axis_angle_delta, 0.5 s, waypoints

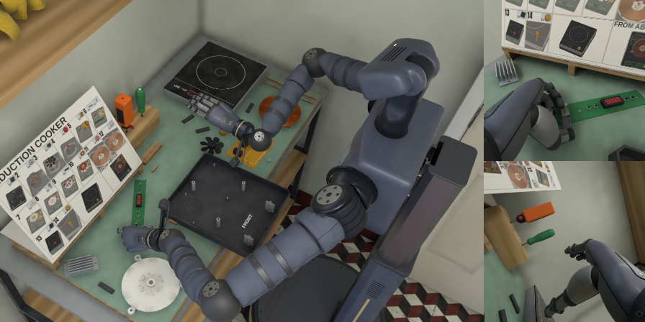R 611 -87 975, 79 -36 -50, 61 36 71, 96, tips 15 -12 123, 21 106 124, 4 106 125, -13 107 122, -28 104 102. L 595 314 836, 36 -50 -79, -82 -58 0, 10, tips 17 -29 107, 18 -65 108, 7 -43 74, -10 -40 66, -21 -39 59. Base. Camera 24 934 2253, 24 -57 -79, -87 -48 8

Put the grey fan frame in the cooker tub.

right position: 0.0 0.1 0.0; rotation: -0.67 0.63 -0.39 0.1; thumb: 0.0 0.0 0.0; index: 0.0 0.0 0.0; middle: 0.0 0.0 0.0; ring: 0.0 0.0 0.0
left position: 0.0 0.0 -0.2; rotation: -0.73 0.59 -0.36 0.2; gripper: 0.1; thumb: 0.0 -0.5 0.0; index: 0.1 0.8 0.0; middle: 0.0 -0.1 -0.1; ring: 0.0 0.0 0.0; little: 0.0 0.0 0.0
base: 0.0 0.0 0.0
